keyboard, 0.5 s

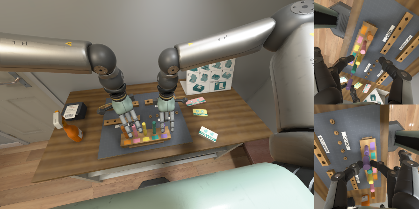R 39 491 320, 0 100 -4, 12 -4 -99, 13, tips 0 -17 144, 23 82 144, 0 14 146, -23 78 145. L -141 464 293, 3 100 -2, -51 3 86, 59, tips 0 39 145, 23 -103 129, 0 -38 146, -23 -102 129. Base. Camera 712, 0 78 63, 100 0 0

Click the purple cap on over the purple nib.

R> a2 f2 s4 x13 L> a109 r19 s14 i1
